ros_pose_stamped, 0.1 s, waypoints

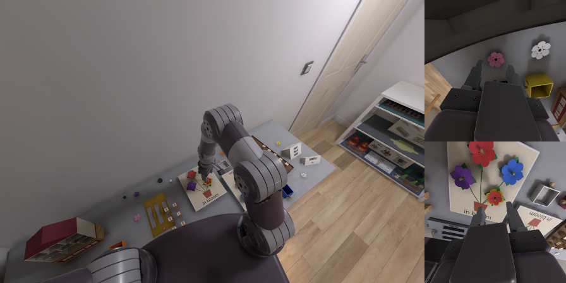R 402 -114 111, -1 0 -100, 70 -72 -1, 49. L 8 704 52, 0 1 -100, 98 -18 -1, 53. Base. Head -17 50. Camera 15 -20 868, 62 -19 -76, -30 -96 0
right_pose: {position: {x: 0.4018, y: -0.1139, z: 0.1115}, orientation: {x: -0.927, y: -0.375, z: 0.004, w: 0.003}}
right_gripper: {position: 0.0485}
left_pose: {position: {x: 0.0083, y: 0.7044, z: 0.0522}, orientation: {x: -0.769, y: -0.639, z: 0.000, w: 0.004}}
left_gripper: {position: 0.0533}
base: {forward: 0.0000, left: 0.0000, turn_left: 0.000}
head: {pan: -0.300, tilt: 0.869}

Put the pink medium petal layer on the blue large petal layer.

right_pose: {position: {x: 0.4020, y: -0.1139, z: 0.1114}, orientation: {x: -0.927, y: -0.375, z: 0.003, w: 0.002}}
left_pose: {position: {x: 0.0096, y: 0.7051, z: 0.0470}, orientation: {x: -0.720, y: -0.694, z: 0.000, w: 0.004}}
base: {forward: 0.0004, left: -0.0003, turn_left: -0.001}
head: {pan: -0.298, tilt: 0.869}
